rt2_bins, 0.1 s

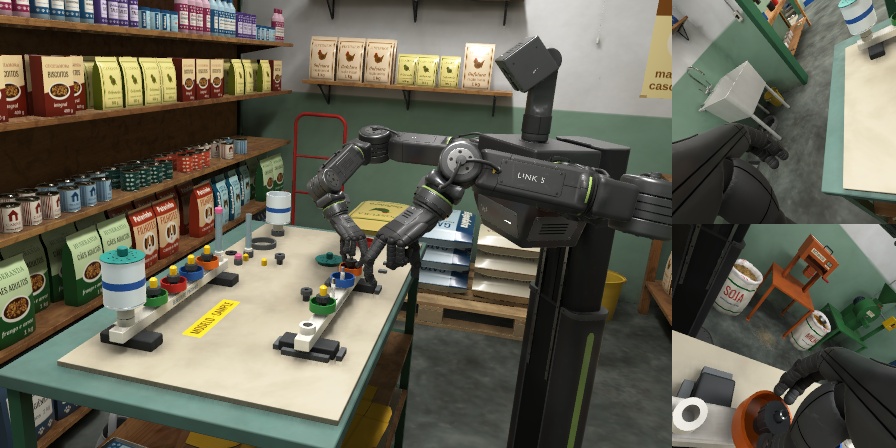R 454 -100 105, 0 1 -100, -56 83 0, 35, tips 13 15 105, 20 63 105, 6 64 105, -8 33 56, -18 33 50. L 529 410 265, 0 0 -100, -98 -21 0, 69, tips 13 2 105, 20 -80 105, 5 -80 105, -8 -33 55, -18 -33 50. Base. Camera 834 1244 598, -23 -93 -28, -97 23 5

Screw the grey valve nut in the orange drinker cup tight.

0 128 128 128 128 128 128 151 128 130 128 128 126 128 128 126 128 128 128 128 128 128 128 128 128 128 128 128 128 37 128 128 128 128 128 128 128 128 128 128 128 128 128 128 128 128 128 128
